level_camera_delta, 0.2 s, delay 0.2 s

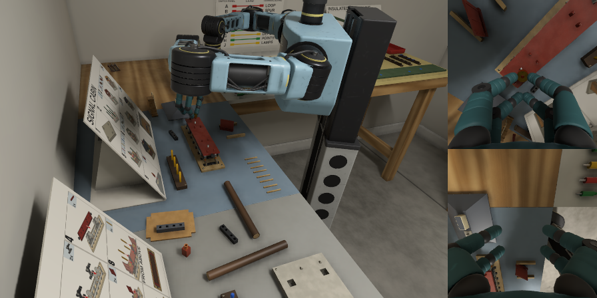R -27 488 1138, 0 100 0, 94 0 34, 57, tips 19 -37 119, 19 36 119, -19 36 119, -19 -36 119. L -96 498 920, 0 100 0, -43 0 -90, 14, tips 19 15 131, 19 -15 132, -19 -5 131, -19 7 131. Base. Camera 588, 3 58 82, 100 -4 0

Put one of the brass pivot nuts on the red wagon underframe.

R500500500500500500499t500500500i500501500m500500500r500500500 L501510503500500500486t500496499i500507498m500504498r500496498 B500500500
